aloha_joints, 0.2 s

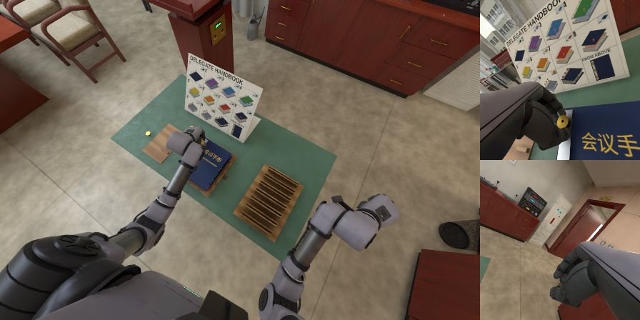R joints 0 -10 120 -44 -67 32, 477 -335 223, 31 -26 -91, 70 -59 41, 15, tips 15 31 125, 22 61 125, 5 62 125, -12 62 121, -31 63 110. L joints 0 13 106 -1 -69 28, 487 369 83, 5 -3 -100, -93 -38 -3, 18, tips 15 -30 124, 22 -66 126, 5 -61 124, -12 -43 56, -28 -40 51. Torso joints 519. Base. Camera 212 25 807, 35 17 -92, 43 -90 0
[0.001, 0.230, 1.842, -0.017, -1.208, 0.480, 0.18, 0.015, -0.030, 0.124, 0.022, -0.066, 0.126, 0.005, -0.061, 0.124, -0.012, -0.043, 0.056, -0.028, -0.040, 0.051, 0.009, -0.177, 2.090, -0.764, -1.171, 0.561, 0.16, 0.015, 0.031, 0.125, 0.022, 0.061, 0.125, 0.005, 0.062, 0.125, -0.012, 0.062, 0.121, -0.031, 0.063, 0.110, 0.519, 0.000, 0.000, 0.000]

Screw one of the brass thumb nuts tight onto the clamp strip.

[0.001, 0.227, 1.842, -0.019, -1.209, 0.481, 0.24, 0.015, -0.026, 0.124, 0.023, -0.069, 0.126, 0.005, -0.065, 0.124, -0.012, -0.042, 0.056, -0.028, -0.040, 0.052, 0.009, -0.175, 2.091, -0.763, -1.173, 0.562, 0.16, 0.015, 0.032, 0.125, 0.021, 0.061, 0.126, 0.005, 0.062, 0.125, -0.012, 0.061, 0.121, -0.031, 0.063, 0.110, 0.519, 0.000, 0.000, 0.000]
